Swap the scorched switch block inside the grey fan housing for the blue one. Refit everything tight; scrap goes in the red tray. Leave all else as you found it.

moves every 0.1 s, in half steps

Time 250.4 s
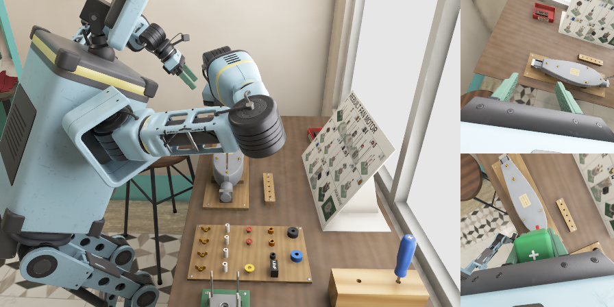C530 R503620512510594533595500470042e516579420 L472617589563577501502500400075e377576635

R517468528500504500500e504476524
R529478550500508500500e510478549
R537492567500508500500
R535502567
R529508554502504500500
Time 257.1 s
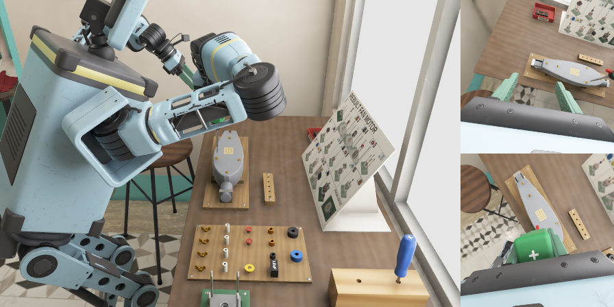C530 R494617532512594532593500464042e519571444 L472618589563577501502500400075e377576635

hold
R500498500
hold
R500500500
R500510500
R500520498
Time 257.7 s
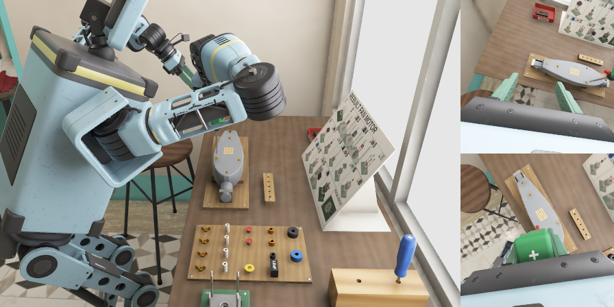C530 R494619532513594532593500464042e519571444 L472617589563577501502500400075e377576635

R502520498
R500518500
R500518500
R500520500
hold
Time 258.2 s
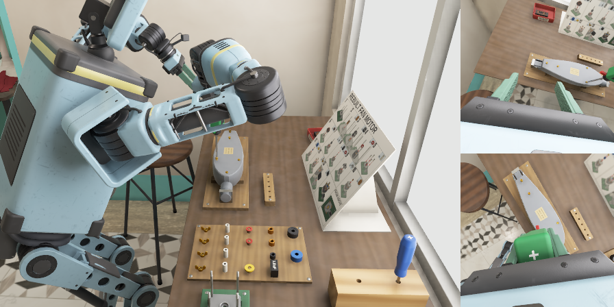C530 R494621532513594532593500464042e520573444 L472617589563577501502500400075e377576635

R502522500
hold
hold
hold
R502520502
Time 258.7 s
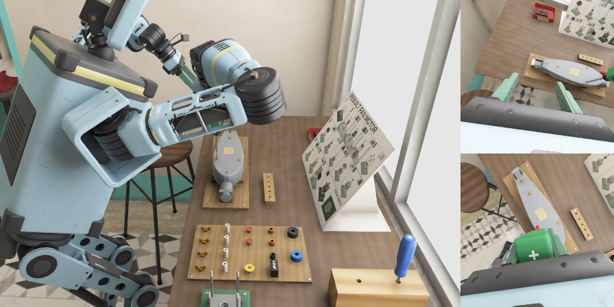C530 R494622532512594532593500464042e520573444 L472617589563577501502500400075e377576635

hold
hold
R502520500
hold
hold
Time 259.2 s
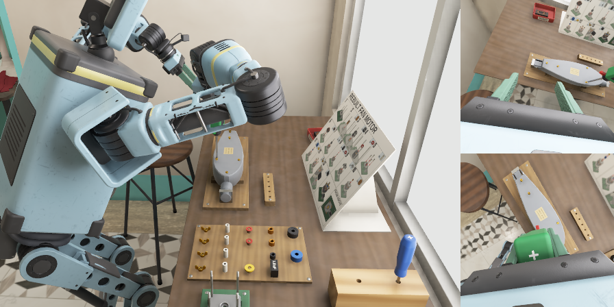C530 R494622532512594532593500464042e520573444 L472617589563577501502500400075e377576635

R502520500
hold
hold
R500520502
hold
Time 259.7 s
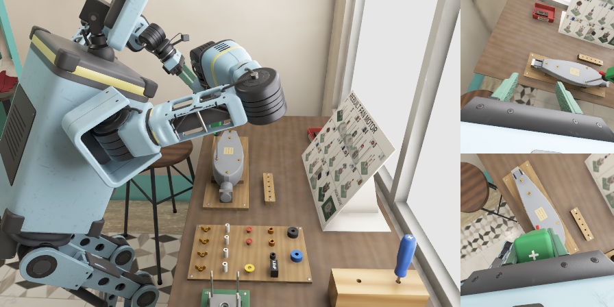C530 R494623532513594532593500464042e520573445 L472617589563577501502500400075e377576635

hold
R502518500
R502518500
R502518500
hold
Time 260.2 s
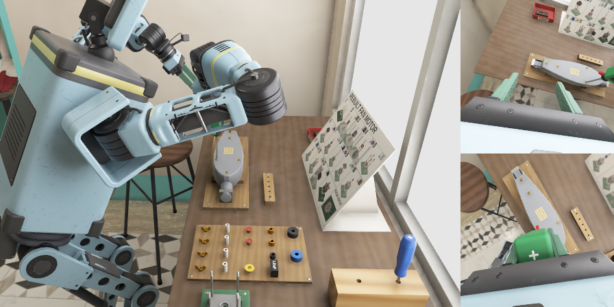C530 R494623532512594532593500464042e520574445 L472617589563577501502500400075e377576635

hold
hold
hold
hold
hold
hold
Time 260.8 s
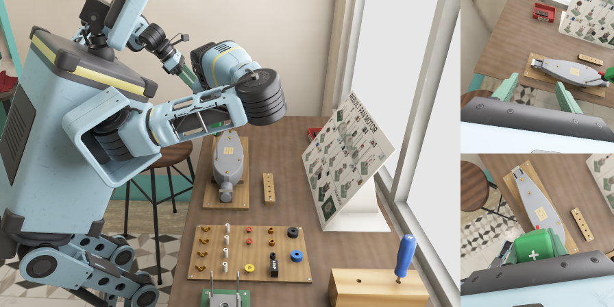C530 R494623532512594532594500465042e520574444 L472617589563577501502500400075e377576635

hold
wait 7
R502508502500500500500
R500500502500496500500
R500494502500494500500
R500488500502492500500
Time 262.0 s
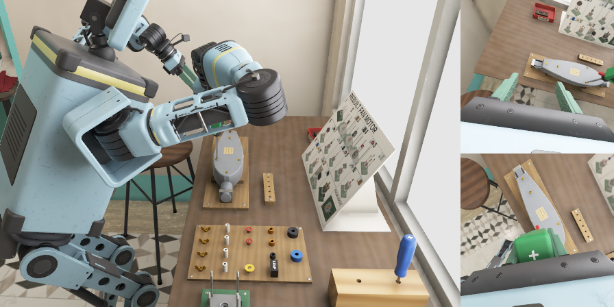C530 R494623532511594532595500468042e520574445 L473617589563577501502500400075e377576635

R500480500502494500500
R500474502e496486499
R504466513e493476509
R507464527500502500500
R514472548500504500500
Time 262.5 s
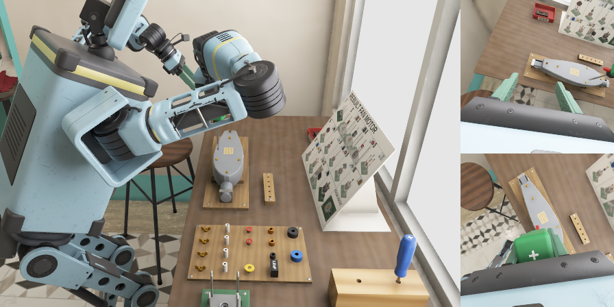C530 R495615536511594533595500469042e519570446 L472617589563577501502500400075e377576635

R522482569500504500500
R525492581500504500500
R526500583500504500500
R524506581500504500500
R523510579502504498500e489504567
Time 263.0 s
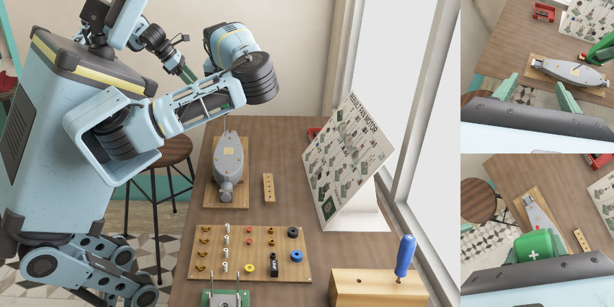C530 R502615558511594532594500465042e518570465 L472617589563577501502500400075e377576635

R521512567e487502557
R517510554502502500500
R512506538500502500500
R508504523500502500500
R502502510
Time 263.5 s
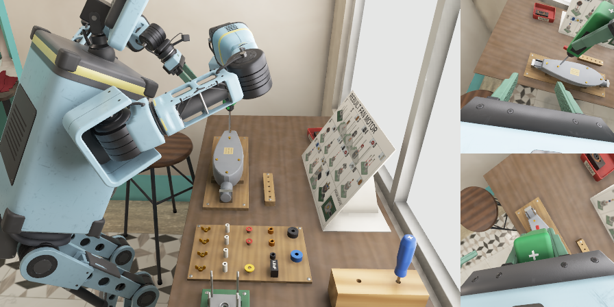C530 R505617569512594532593500464042e515571476 L472617589563577501502500400075e377576635

R500500502
R500498500
hold
R500500500
R500510498
R500518498
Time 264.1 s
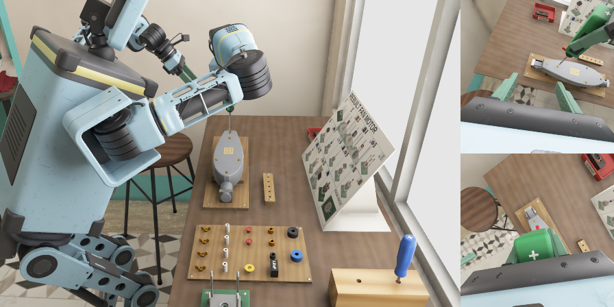C530 R505619569512594532593500464042e515572476 L472617589563577501502500400075e377576635

R500520498
R500516498
R500518498
R500520500
R500522500
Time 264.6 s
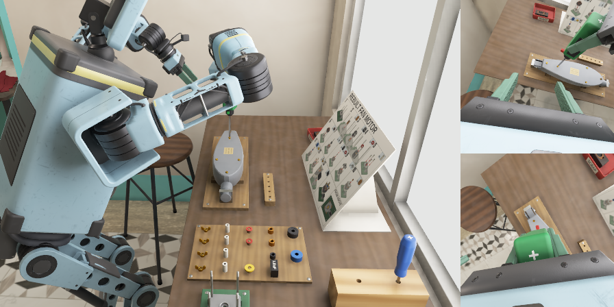C530 R505621569513594532593500464042e516574476 L472617589563577501502500400075e377576635

hold
R502522502
hold
hold
R500522502
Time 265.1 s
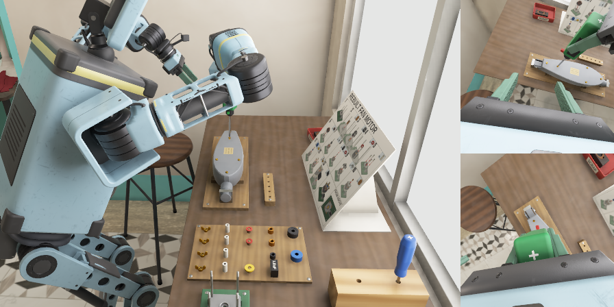C530 R505622569512594532593500464042e516574476 L472617589563577501502500400075e377576635

hold
R502522502
hold
R502522500
hold
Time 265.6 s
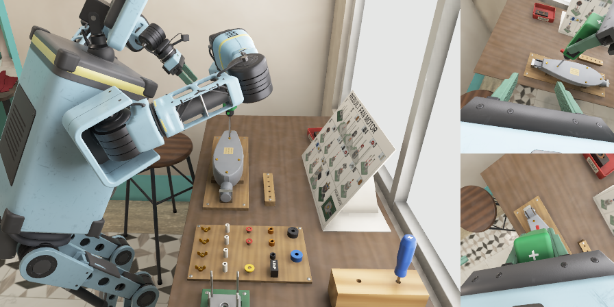C530 R505622569512594532593500464042e516574476 L472617589563577501502500400075e377576635

hold
R502522502
hold
hold
hold
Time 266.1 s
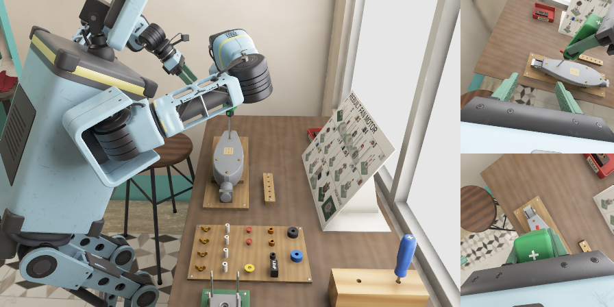C530 R505622569512594532593500464042e516574476 L472617589563577501502500400075e377576635

hold
R500520502
hold
R502520502
hold
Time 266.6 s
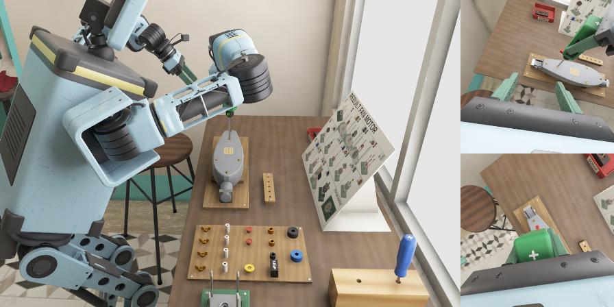C530 R505623569512594532593500464042e516574477 L472617589563577501502500400075e377576635

hold
hold
hold
hold
hold
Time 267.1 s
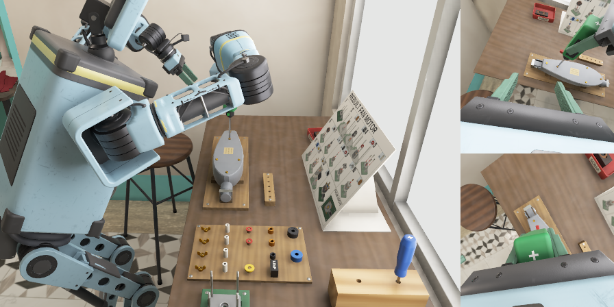C530 R505623569511594532594501466042e516575476 L472617589563577501502500400075e377576635

hold
R500518502
hold
hold
hold
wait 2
